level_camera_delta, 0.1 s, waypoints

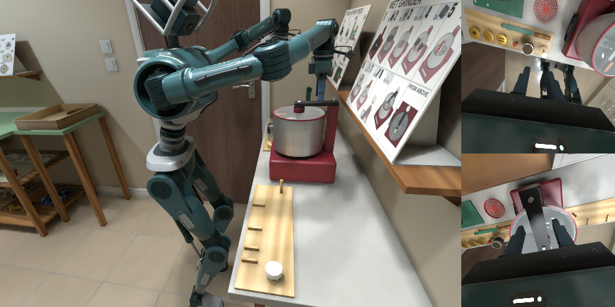R 303 231 864, 0 100 0, -21 0 -98, 54. L 209 176 1138, -2 100 1, -20 1 -98, 32. Base. Camera 551, -3 45 89, 100 7 0

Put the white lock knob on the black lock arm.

R430490440499501500500 L500500500499500500500 B500500500
